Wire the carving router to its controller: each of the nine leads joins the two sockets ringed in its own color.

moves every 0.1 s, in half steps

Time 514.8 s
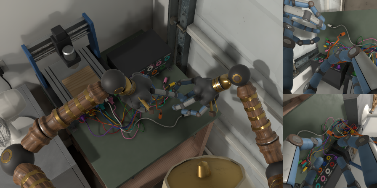C560 R532820422426567496449448568062t500459679i540500679m500541679r460500678e625827346 L502797418542586529491536407000t500508663i624500674m500492664r385500677e391773343

hold
hold
hold
hold
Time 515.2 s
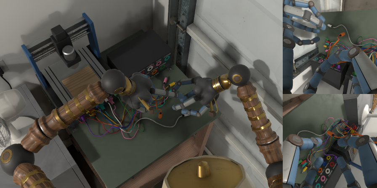C560 R532820422426567496449448568062t500459679i540500679m500541679r460500678e625827346 L502797418542586530491536407000t500508663i624500674m500492664r385500677e391773343

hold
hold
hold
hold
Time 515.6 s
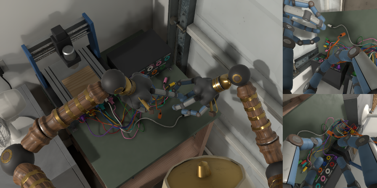C560 R532820422426567496449448568062t500459679i540500679m500541679r460500678e625827346 L502797418542586530491536407000t500508663i624500674m500492664r385500677e391773343

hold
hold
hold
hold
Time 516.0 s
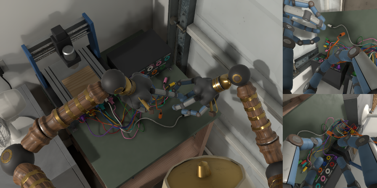C560 R532820422426567496449448568062t500459679i540500679m500541679r460500678e625827346 L502797418542586530491536407000t500508663i624500674m500492664r385500677e391773343

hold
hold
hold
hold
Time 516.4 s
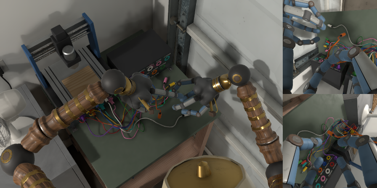C560 R532820422426567496449448568062t500459679i540500679m500541679r460500678e625827346 L502797418542586530491536407000t500508663i624500674m500492664r385500677e391773343

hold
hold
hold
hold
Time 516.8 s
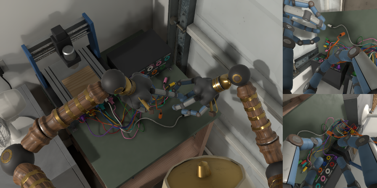C560 R532820422426567496449448568062t500459679i540500679m500541679r460500678e625827346 L502797418542586530491536407000t500508663i624500674m500492664r385500677e391773343

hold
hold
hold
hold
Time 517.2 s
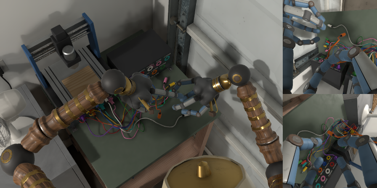C560 R532820422426567496449448568062t500459679i540500679m500541679r460500678e625827346 L502797418542586530491536407000t500508663i624500674m500492664r385500677e391773343

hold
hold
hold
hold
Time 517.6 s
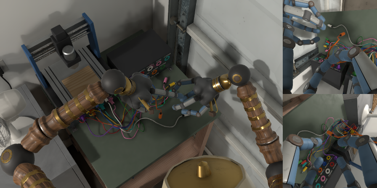C560 R532820422426567496449448568062t500459679i540500679m500541679r460500678e625827346 L502797418542586530491536407000t500508663i624500674m500492664r385500677e391773343

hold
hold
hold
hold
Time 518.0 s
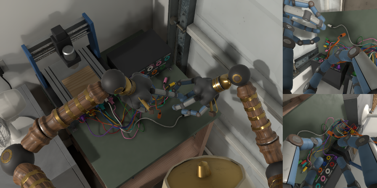C560 R532820422426567496449448568062t500459679i540500679m500541679r460500678e625827346 L502797418542586530491536407000t500508663i624500674m500492664r385500677e391773343

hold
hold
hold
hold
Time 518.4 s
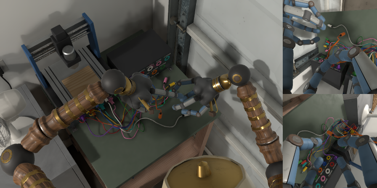C560 R532820422426567496449448568062t500459679i540500679m500541679r460500678e625827346 L502797418542586530491536407000t500508663i624500674m500492664r385500677e391773343

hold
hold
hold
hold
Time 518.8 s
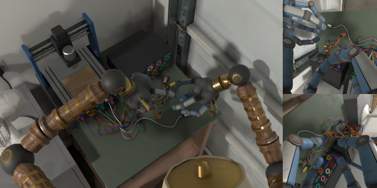C560 R532820422426567496449448568062t500459679i540500679m500541679r460500678e625827346 L502797418542586530491536407000t500508663i624500674m500492664r385500677e391773343

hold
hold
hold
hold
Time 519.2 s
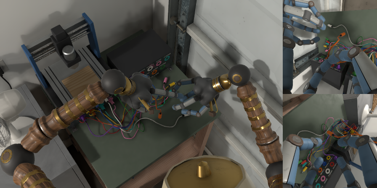C560 R532820422426567496449448568062t500459679i540500679m500541679r460500678e625827346 L502797418542586530491536407000t500508663i624500674m500492664r385500677e391773343

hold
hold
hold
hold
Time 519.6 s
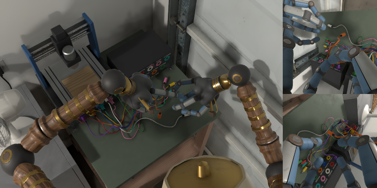C560 R532820422426567496449448568062t500459679i540500679m500541679r460500678e625827346 L502797418542586530491536407000t500508663i624500674m500492664r385500677e391773343

R482520499497482488500
R461540502495464478500
R452544501496462476500
R457540497497468477500
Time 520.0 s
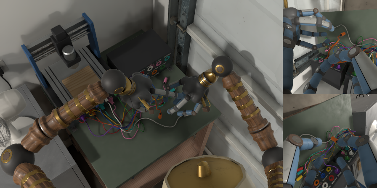C560 R525829422439576478428459555062t500459679i540500679m500541679r460500678e621819356 L502797418542586529491536407000t500508663i624500674m500492664r385500677e391773343

R461532491496474482500e469456549
R464522487499482487500t500503500i498500500m500498500r502500500e480460539
R468516486500488491500t500509500i492500500m500492500r508500500e483476525
R469514483500492496500t500512500i489500500m500489500r511500500e478490514
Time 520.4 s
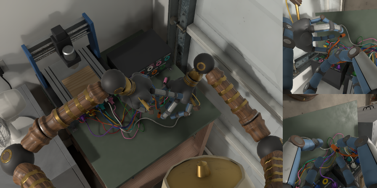C560 R517834419450581469417467546052t500465679i536500679m500536679r464500679e615811364 L502797418542586530491536407000t500508663i624500674m500492664r385500677e391773343

R470512482499494498500t500512500i488500500m500488500r511500500
R471510484499496498500t500505500i495500500m500495500r505500500
R484506488501498497500t500505500i495500500m500495500r505500500
R495502493t500505500i495500500m500495500r505500500
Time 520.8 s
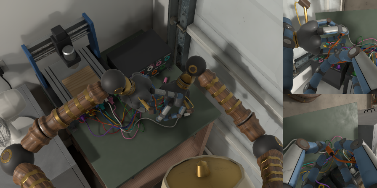C560 R512836417453582468416468543033t500475679i527500679m500528679r472500679e612811365 L501797418542586529491536407000t500508663i624500674m500492664r385500677e391773343

Rt500505500i495500500r505500500
Rt500506500i495500500m500495500r505500500
Rt500505500i495500500m500495500r505500500
Rt500506500i495500500m500495500r505500500
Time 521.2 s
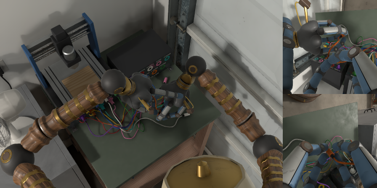C560 R512836417452582468416468543020t500482679i521500679m500522679r478500679e612811365 L502797418542586530491536407000t500508663i624500674m500492664r385500677e391773343

Rt500506500i494500500m500494500r505500500
Rt500506500i494500500m500494500r506500500
Rt500506500i494500500m500494500r506500500
Rt500501499i494500499m500499499r506500499
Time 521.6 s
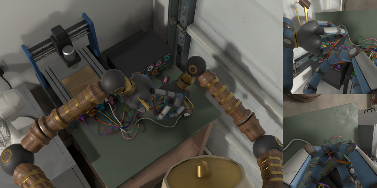C560 R512836417452582468416468543012t500487681i516500680m500518681r484500680e612812365 L502797418542586530491536407000t500508663i624500674m500492664r385500677e391773343

Rt500506497i493500497m500492496r506500497
Rt500514492i482500489m500479488r518500489
Rt500522486i472500480m500469480r528500480
Rt500523484i469500477m500466477r531500477
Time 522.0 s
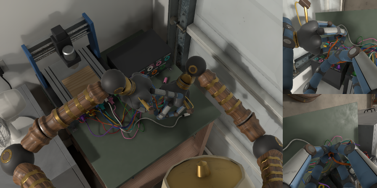C560 R512836417452582468416468543008t500489679i513500678m500516679r486500679e612812365 L502797418542586530491536407000t500508663i624500674m500492664r385500677e391773343

Ri470500478m500467477r531500478
Rt500522486i471500479
hold
hold
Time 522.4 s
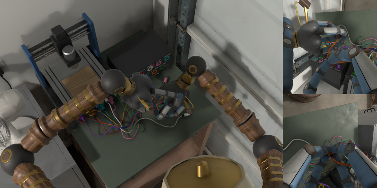C560 R512836417452582468416468543008t500489679i513500678m500516679r486500679e612812365 L502797418542586530491536407000t500508663i624500674m500492664r385500677e391773343

hold
hold
R503496497
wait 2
Ri471501479r530499478
hold
L499498498m500513489
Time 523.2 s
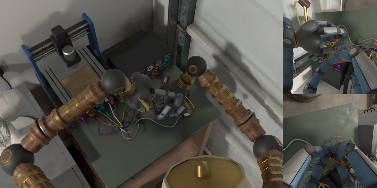C560 R512836417452582468416468543008t500489679i513500678m500516679r486500678e612812365 L501797418542586530491536407000t500508663i624500674m500492664r385500677e391773343

L496500500501498502500t500497495m500506493r492500496
R501498502503498501500 L489502500502496504500t500509498i512500492m500492497r480500489
R503504516520488500500 L477498502502494505500t500516499i520500485m500483499r476500486
R506510533539480500500 L464492503503490507500t500516502m500482502r480500486
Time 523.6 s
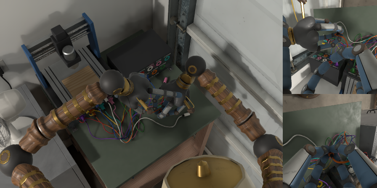C560 R513837420454585473413464535008t500489679i513500678m500516679r486500678e612811366 L497797419538587532494537407018t500520662i636500666m500482661r363500665e389772342

R506512539548476501500 L451488504505488511500t500510501i510500492r487500490e482474488
R507510541550474500500 L443486505506486515500i509500492m500495501e479468487
R507512541550474500500 L440484507506484515500t500501500i505500496e481472487
R507512541550476500500i471502479 L438484508506482515500i504500496e484472488
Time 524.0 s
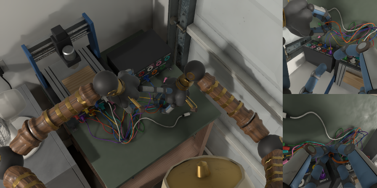C560 R514840430457590497410457502008t500489679i513500678m500516679r486500678e616810365 L484794421526588540500541409032t500526663i644500659m500474663r354500657e384767338

R507512541550476500500 L438484508505482515500i502500498e484468489
R507514541550474500500e527508486 L442484508505484515500e487470490
R507516541551476497500 L467490504504490509500e494482496
R507516541550476495500 L489496500
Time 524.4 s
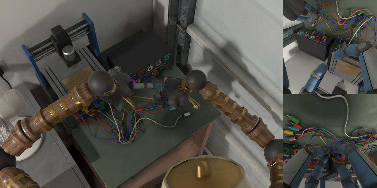C560 R515844440457587523412465469008t500489679i513500678m500516679r486500679e622812361 L473792423515588545506544411032t500526663i646500658m500474663r354500657e381761335

R504516538549478492500
R503518540550480489500
R502518539551480486500
R504520538551480486500
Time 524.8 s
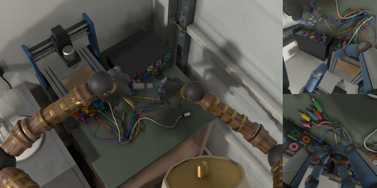C560 R515848451459578547417489446008t500489679i513500678m500516679r486500679e626815357 L473792423514588545506544411032t500526663i646500658m500474663r354500657e381761335

R501520537550480485500
R502522539550480485500
R502522539550480485500
R504522540551480486500
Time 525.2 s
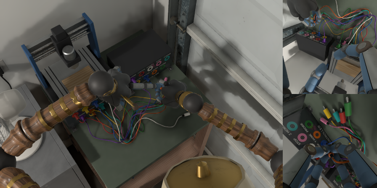C560 R515852460459562567427522435008t500489679i513500678m500516679r486500678e628819353 L473792423514588545506544411032t500526663i646500658m500474663r354500657e381761335

R504524540549480487500e508518479
R504528540549480487500e503518481
R505530541547480488500e496522480
R503532542546478491500
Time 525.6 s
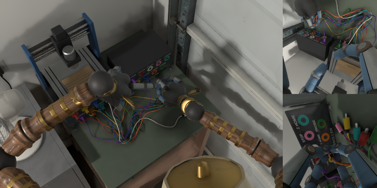C560 R516857470453541578441552438008t500489679i513500678m500516679r486500679e629823349 L473792423514588545506544411032t500526663i646500658m500474663r354500657e381761335

R505532541545476493500
R505532537541478493500
R505522522524486496500i471503480
hold
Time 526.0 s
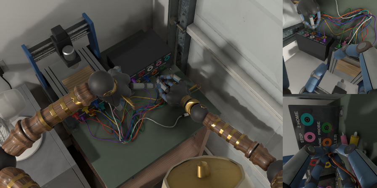C560 R516862477444525579453568444008t500489679i513500678m500516679r486500679e626827346 L473792423514588545506544411032t500526663i646500658m500474663r354500657e381761335

R501502497503500501500
R501500497t500522485i470500478
hold
R500500500
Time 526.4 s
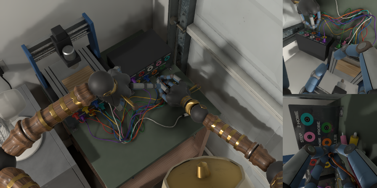C560 R516862477444524579453569445008t500489679i513500678m500516679r486500679e625828345 L473792423514588545506544411032t500526663i646500658m500474663r354500657e381761335

R493500510
R486500522
R482500528
R482502528
